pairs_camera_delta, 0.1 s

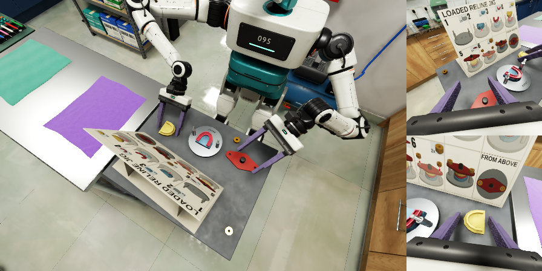R -154 -29 818, -29 86 43, -89 -40 21, 84. L 157 82 646, -70 60 39, -46 -79 40, 82. Base. Camera 736, 0 -45 -89

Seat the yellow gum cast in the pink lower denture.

R: position x=+0 y=+0 z=+0 rotation rx=+0.1 ry=-0.1 rz=+0.0 grip=-40 | L: position x=+0 y=+0 z=+0 | base forward=+0 left=+0 turn_left=+0.0
